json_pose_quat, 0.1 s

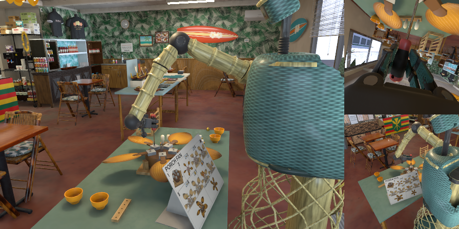R 717 -179 1025, -17 -93 -33, 98 -18 0, 32. Base. Camera 266 1191 1491, 22 -94 -27, -97 -23 -2
{"arm": {"position": [0.717, -0.179, 1.025], "rotation": [0.369, 0.628, 0.521, -0.445], "gripper": 0.032}, "base": [0.000, 0.000, 0.000]}

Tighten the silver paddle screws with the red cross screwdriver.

{"arm": {"position": [0.718, -0.180, 1.023], "rotation": [0.344, 0.656, 0.488, -0.461], "gripper": 0.023}}
